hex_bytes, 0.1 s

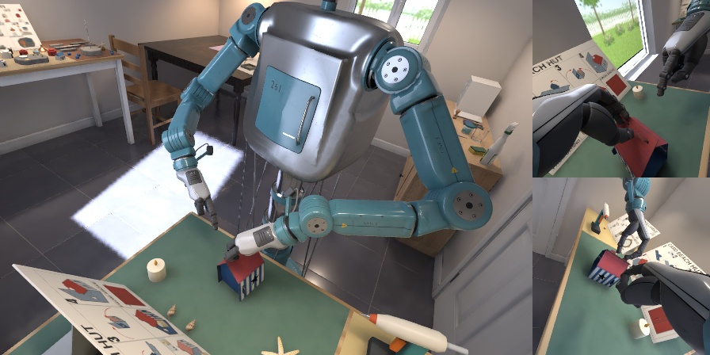R -98 564 552, 13 99 -11, 46 -15 -87, 0, tips 33 78 94, 29 110 121, 5 40 64. L 18 549 428, -22 93 31, 88 5 47, 18, tips 15 -30 125, 23 -64 125, 6 -61 123. Base. Camera 687, 9 59 80, 99 -14 0

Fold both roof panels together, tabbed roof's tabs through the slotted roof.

800800800800800800FFF800800800800800800800800800800800800800800800C878008008008008008008007F08098008007EB
